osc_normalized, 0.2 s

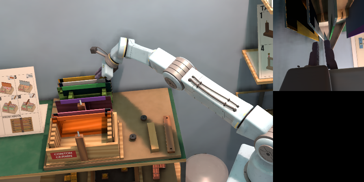R 867 -173 177, 64 32 -70, -50 87 -6, 13. Base. Camera 40 873 1218, 39 -64 -66, -88 -46 -7

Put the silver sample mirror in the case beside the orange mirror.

[0.018, -0.002, -0.120, 0.000, 0.000, 0.000, 0.64, 0.000, 0.000, 0.000]
